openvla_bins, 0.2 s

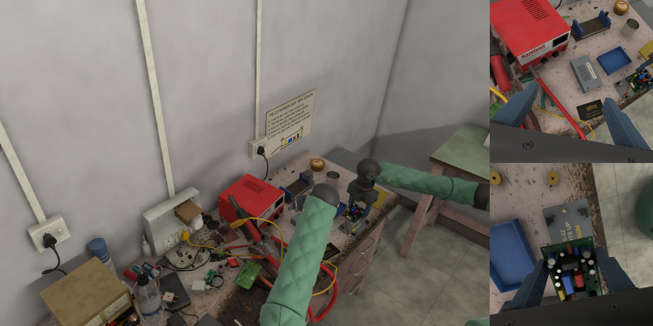R 465 192 1446, 1 81 59, 67 43 -60, 61. L 206 142 1167, -4 21 98, 100 -5 5, 84. Base. Camera 1095, 0 -81 -59

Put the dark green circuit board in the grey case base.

135 136 141 128 129 128 125 128 128 128 128 128 128 195 128 128 128
